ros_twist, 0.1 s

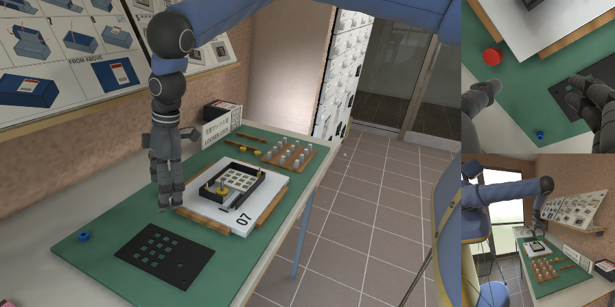R 717 26 90, 7 5 -100, -83 56 -3, 97, tips 0 -65 177, 15 55 178, -15 54 178. Base. Camera 289 493 522, 41 -79 -46, -87 -49 6

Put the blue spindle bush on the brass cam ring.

twist: {linear: {x: 0.077, y: 0.126, z: -0.003}, angular: {x: 0.04, y: -0.02, z: -0.58}}
gripper: {position: 0.078}
thumb: {thumb_x: 0.000, thumb_y: 0.022, thumb_z: 0.000}
index: {index_x: 0.000, index_y: -0.039, index_z: 0.000}
middle: {middle_x: 0.000, middle_y: -0.039, middle_z: 0.000}
cmd_vel: {linear: {x: 0.000, y: 0.000}, angular: {z: 0.00}}
